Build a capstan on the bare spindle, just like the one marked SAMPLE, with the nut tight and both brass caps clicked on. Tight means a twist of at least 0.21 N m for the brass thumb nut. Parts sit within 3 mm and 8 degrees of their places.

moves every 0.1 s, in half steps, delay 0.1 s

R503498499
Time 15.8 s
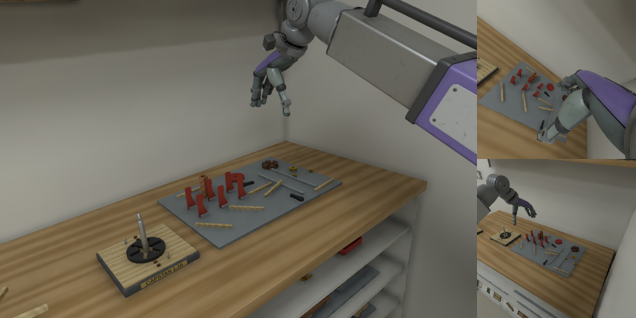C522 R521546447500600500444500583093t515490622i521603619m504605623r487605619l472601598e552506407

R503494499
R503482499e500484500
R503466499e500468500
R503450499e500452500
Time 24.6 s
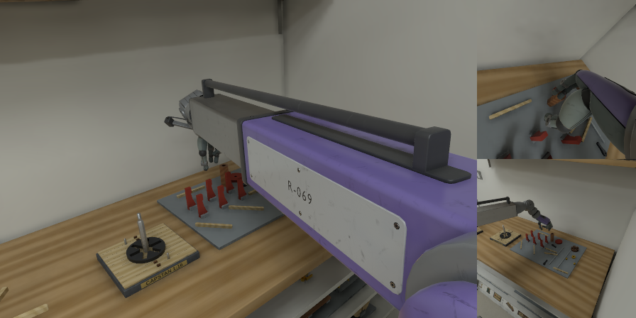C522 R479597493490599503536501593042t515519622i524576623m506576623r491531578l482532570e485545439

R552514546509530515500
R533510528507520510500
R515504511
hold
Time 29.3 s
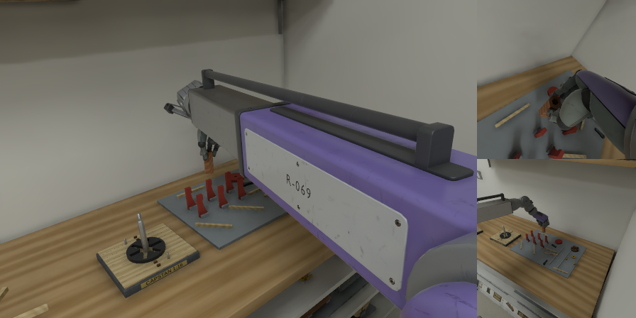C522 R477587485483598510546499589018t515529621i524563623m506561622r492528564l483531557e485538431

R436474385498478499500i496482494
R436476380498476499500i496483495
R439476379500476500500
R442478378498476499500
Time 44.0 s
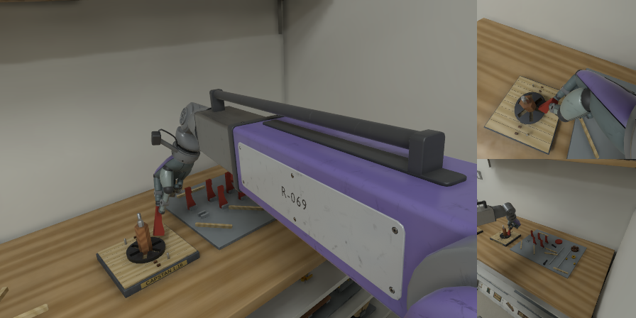C522 R453598428483587455442528576000t515542622i516560622m507534572r492529564l483531556e492546409

hold
R493504490
R487508485500498500500
R489510486
R496510494
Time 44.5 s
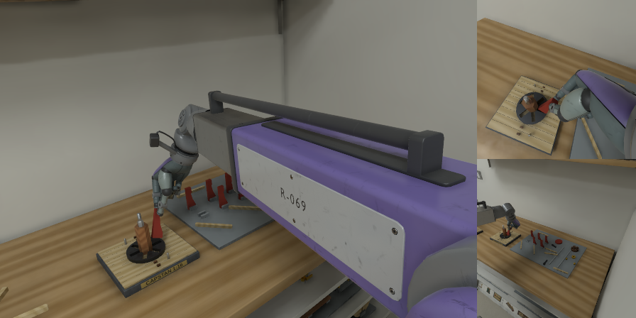C522 R452599427483587454441528576000t515542622i516560622m507533571r492529564l483531556e491547408

R500506500501500503500
R500500500505500504500
R504496491517500506500
R507496479530498507500
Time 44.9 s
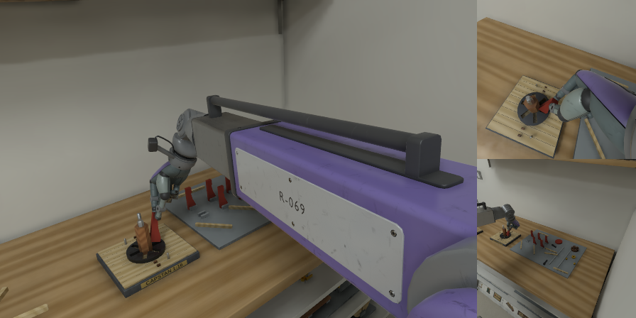C522 R451600426482588455441527576000t515542622i516560622m507533571r492529564l483531556e490548407

R506496472537498506500
R503498470539498502500
R496500472537498491500
R488502473533498480500
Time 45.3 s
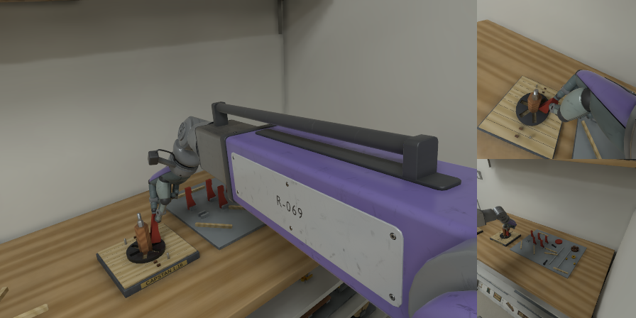C522 R452600423479595476439507579000t515542622i516560622m507533571r492529564l483531556e493549393

R482506476530498474500
R481510480526500472500
R487506490517500482500
hold
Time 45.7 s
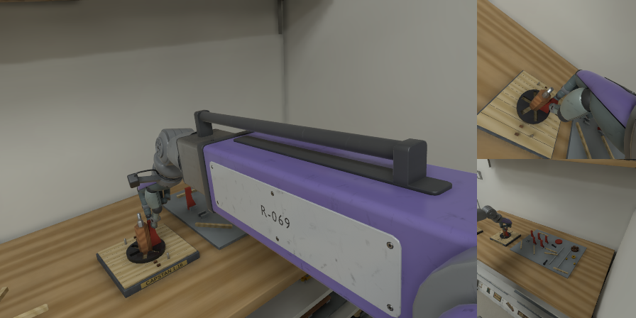C522 R450601419492600494438500579000t515542622i516560622m507533571r492529564l483531556e486549380

R499498497501500498500
hold
hold
hold
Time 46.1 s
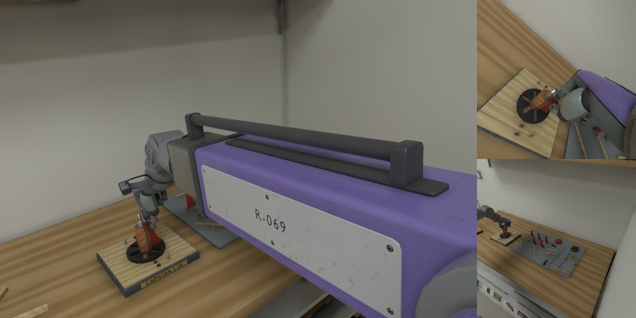C522 R449601419499600500439499579000t515542622i516560622m507533571r492529564l483531556e484549378

R498498499t503517492i503483494
R497498501t501500500i500501500m501500500r500500501
R497498501t500499500m501500500r500500501
R498498504m499500500r500500499
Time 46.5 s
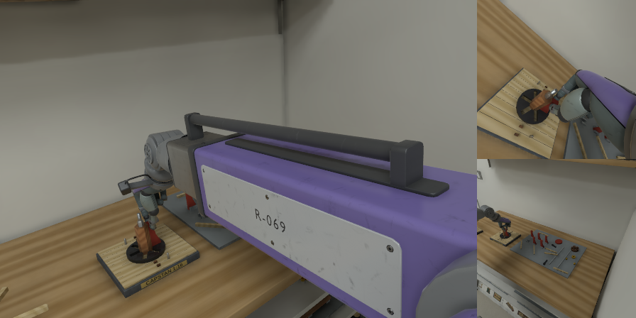C522 R449601419499600500439500579000t514541622i516561622m507533571r492529565l483531557e484549379

Rt500500499i500499500m499500500r500500499
Rt500500499i500501500
Rt500495500i499504501m500500501r500500501
Rt501490500i499506501m500502505r499500503l500500502
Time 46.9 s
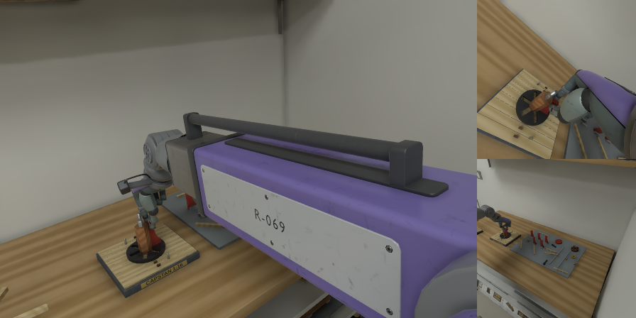C522 R448601419499600499439500579000t514540622i516562622m507533571r493529565l483531557e483549379

Rt500492500i499503500m500501510r499501509l500500509
Rt500496500i500501500m500499509l500500506
R502492501i500498500m500500507r500501506l500501508
R507480503i500498500m500501505r500501503l500501506
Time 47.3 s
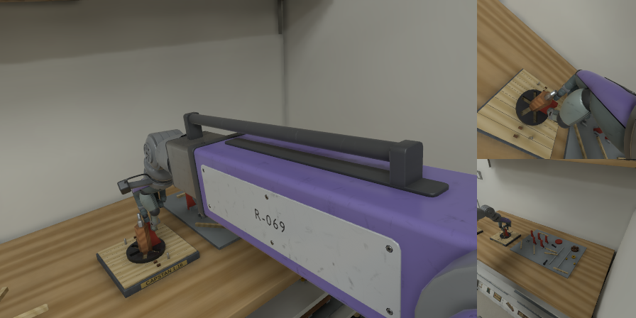C522 R448601419499600499439500579004t515531622i515566623m507534581r492530573l483531564e483549379

R513472519t500498500i500500501r500501503l499501506
R521474549m500502504r499501503l500501502
R528484581l500501502
R533494605501502498500l500501502
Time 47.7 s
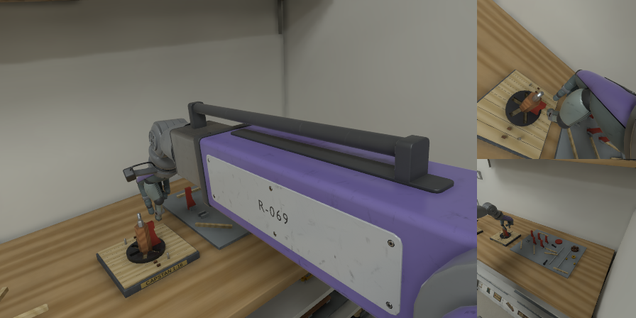C522 R451597426499600499439500579006t515530622i515566623m507535586r491531578l482532569e485545383

R534502613
R536504613503502499500
R538506612503502499500
R539506606
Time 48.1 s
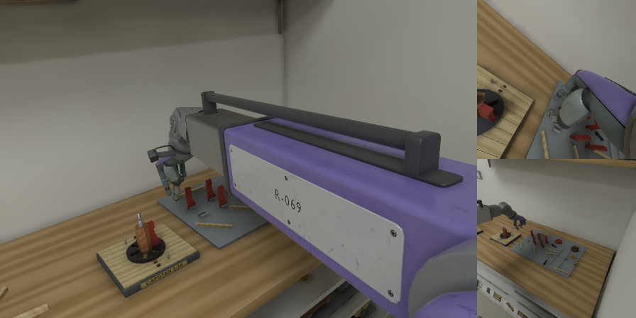C522 R458597448500600499439500580007t515529622i515566623m507536587r491531579l482532570e488545403

R538504595503502499500
R528502568
R517502539
R508500517
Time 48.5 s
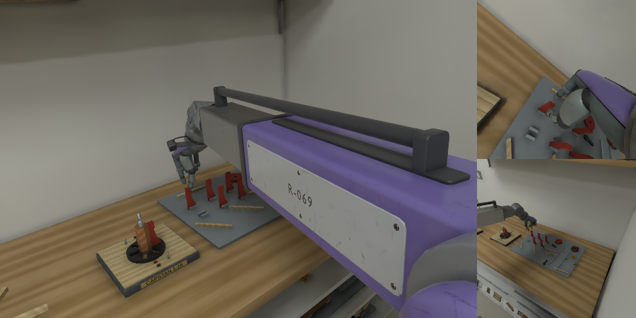C522 R463599464500600500440500580007t515529622i515566623m507536587r491531579l482532570e493547421

R505498504
hold
hold
hold
hold
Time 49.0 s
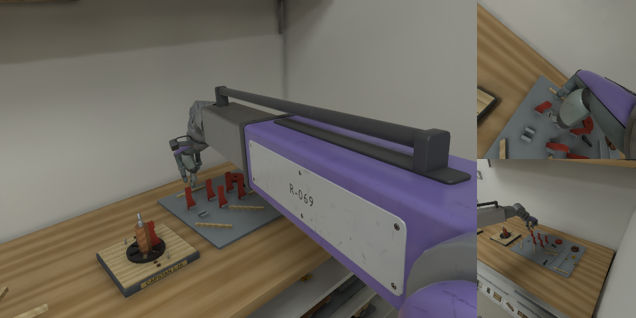C522 R464599466500600501440500580007t515529622i515566623m507536587r491531579l482532570e493547423

hold
hold
R501498498
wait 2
R500510500
R500520500498498499500
R500528500
R503526499
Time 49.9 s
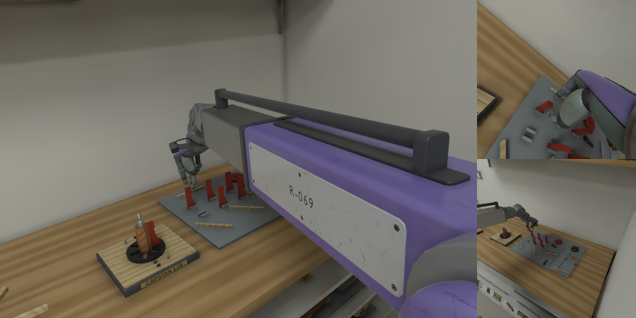C522 R464601466500600500440500580007t515529622i515566623m507536587r491531579l482532570e493549423

R503516499
hold
hold
R501498498t500503500i500496499
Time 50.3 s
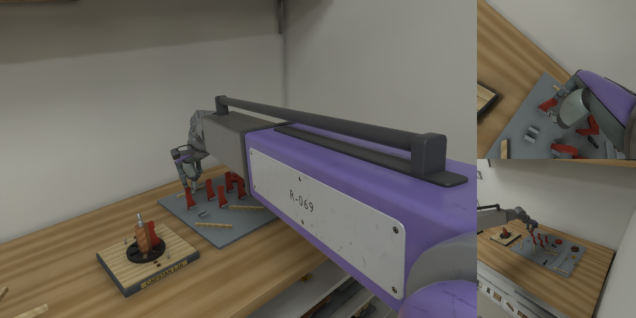C522 R464605466501600500439501580007t515529622i515566623m507536587r491531579l482532570e493552423

Rt501505500i501495499
Ri500498500
Rt500504500i500502500
Rt500504500
Ri500498500
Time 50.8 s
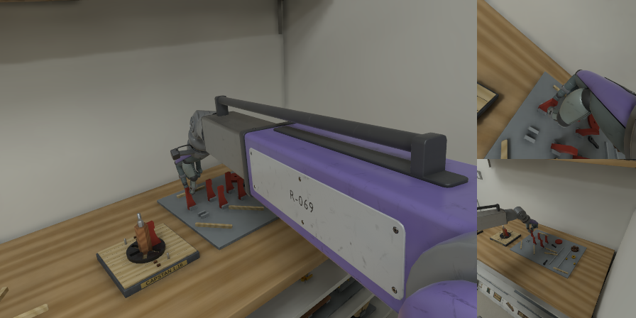C522 R464605466501600500439501580000t515534622i516563622m507536587r491531579l482532570e493552423

Rt500504500i501496499
Rt500504500i501495499
Rt500504500
Rt500500499i499507501
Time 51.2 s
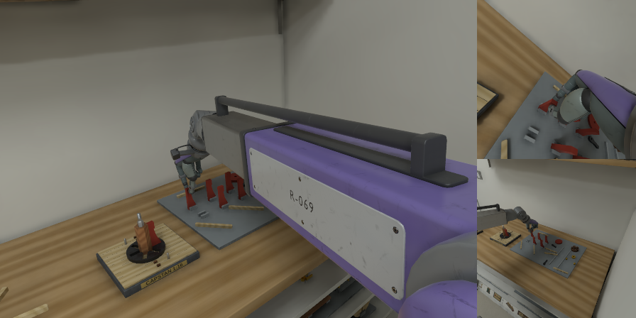C522 R464605466501600500439501580000t515538622i516561622m507536587r491531579l482532570e493552423

Rt501512495i500495499m500499498r500499497l501500499
Rt503524488i503480494m500498496r501499496l501499496
Rt504530483i505470488m500498496r501499496l502499496
Rm500498496r500499496l502499496
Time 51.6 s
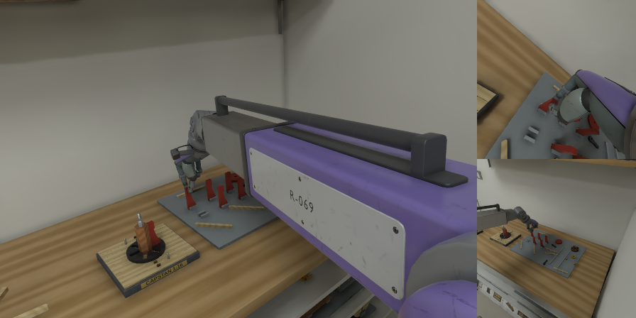C522 R464605466501600500439501580000t516542621i516561622m506536586r491531577l482532568e493552423

R501490498t504531483i505470487m500498496r500499496l502500496
R501478498m500498496r500499496l501499496
R501468498t504531482m500498496r500499496l501499496
R503466499m500498496r500499496l500499496
